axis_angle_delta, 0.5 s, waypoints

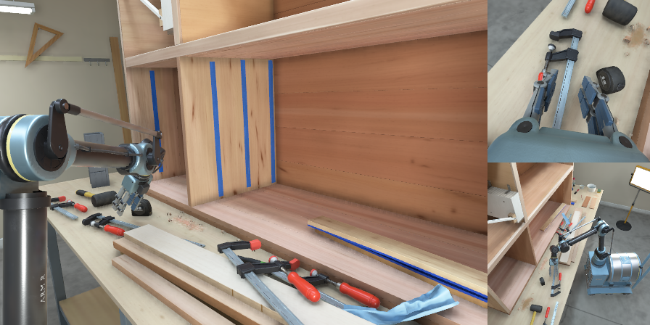R 852 402 46, 2 61 -79, 100 -4 0, 51. Camera 31 -602 436, 84 51 -20, 51 -86 -4

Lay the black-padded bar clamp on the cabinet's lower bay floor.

position: 0.1 1.4 -3.1; rotation: 0.87 -0.35 -0.36 0.2; gripper: 3.9
